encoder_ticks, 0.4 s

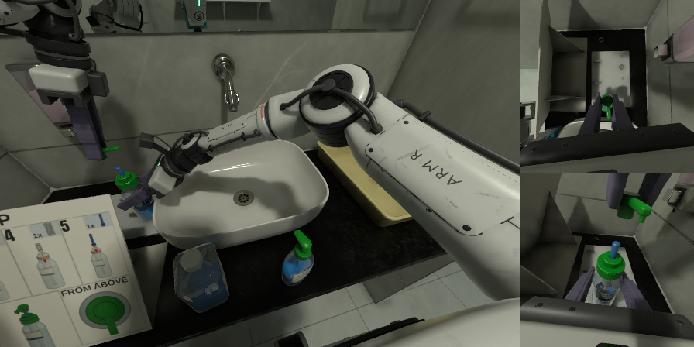R joints 103 -8 -131 62 19 23 -87, 548 242 94, 12 83 -54, 99 -15 0, 59. L joints 117 22 -106 60 -77 109 -49, 555 244 243, -3 26 -96, 99 13 1, 25. Torso joints 241. Base. Camera 151 -22 459, 72 -19 -67, -26 -97 0
3225,1960,556,2754,2267,2308,1056,59,3384,2296,847,2732,1166,3285,1493,25,241,0,0,2048

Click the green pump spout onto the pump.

3225,1960,556,2755,2267,2308,1056,49,3390,2291,835,2738,1187,3282,1528,0,241,0,0,2048
